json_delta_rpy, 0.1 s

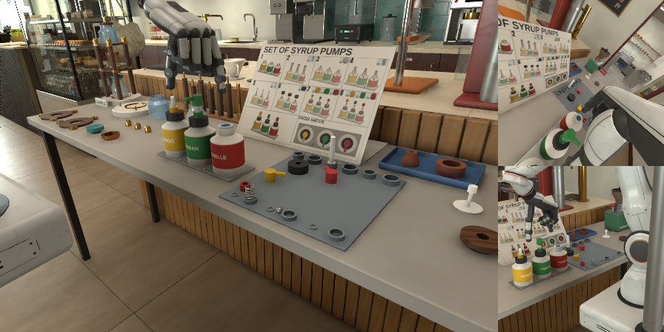R 577 -6 203, -1 1 -100, 17 -98 -1, 87, tips 22 -9 177, 22 137 179, 9 62 106, -14 57 94, -31 55 85. Base. Camera 19 -576 338, 73 55 -41, 59 -81 -4

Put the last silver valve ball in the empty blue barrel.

{"arm": {"position": {"x": -6.5, "y": -17.8, "z": -3.9}, "rotation": {"roll": -0.1, "pitch": 0.0, "yaw": 2.2}, "grip": 0.54, "thumb": {"thumb_x": -0.4, "thumb_y": 4.7, "thumb_z": 0.1}, "index": {"index_x": -0.5, "index_y": -3.6, "index_z": 0.1}}}
